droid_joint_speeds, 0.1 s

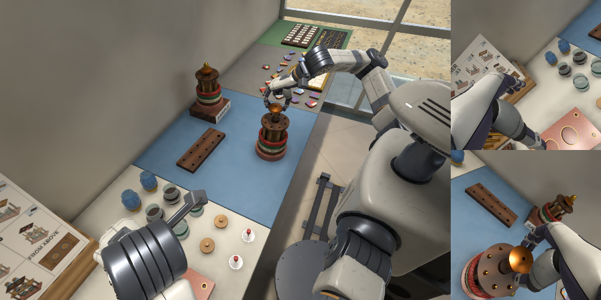R joints 105 59 -75 125 81 -87 56, 472 -192 240, 1 0 -100, 98 19 1, 47, tips 15 15 124, 24 77 125, 6 77 125, -10 42 56, -22 42 51. L joints 8 94 36 106 95 -96 18, 411 471 329, 0 0 -100, -100 0 0, 96, tips 15 12 123, 21 -106 124, 4 -106 125, -13 -107 122, -28 -104 102. Torso joints 574. Base. Camera 181 495 792, 42 -53 -74, -80 -60 -3

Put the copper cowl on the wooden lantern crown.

[-0.02, 0.00, 0.01, 0.03, 0.01, 0.03, 0.02, 0.67, 0.000, 0.000, 0.000, 0.000, 0.000, 0.000, 0.000, 0.000, 0.000, 0.000, 0.000, 0.000, 0.000, 0.000, 0.000, 0.01, -0.02, 0.01, 0.00, -0.01, -0.02, -0.01, 0.00, 0.000, 0.000, 0.000, 0.000, 0.000, 0.000, 0.000, 0.000, 0.000, 0.000, 0.000, 0.000, 0.000, 0.000, 0.000, 0.000, 0.000, 0.000, 0.00]
